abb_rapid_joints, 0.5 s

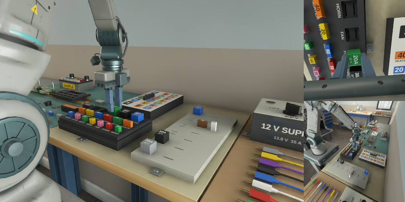R joints -6 20 21 117 -10 45 122, 451 172 63, 0 0 -100, 100 1 0, 27. Torso joints 475. Base. Camera -12 -294 275, 79 54 -29, 57 -82 0
MoveAbsJ [-6.3,20.0,20.5,117.3,-9.7,44.6,122.3], vmax, fine, tool0;
g_MoveTo 26.7;
Set_torso [475.1];
Set_base [0.0,0.0,0.0];

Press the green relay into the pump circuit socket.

MoveAbsJ [-7.2,22.3,19.6,118.2,-11.0,41.4,123.4], vmax, fine, tool0;
g_MoveTo 0.0;
Set_torso [474.2];
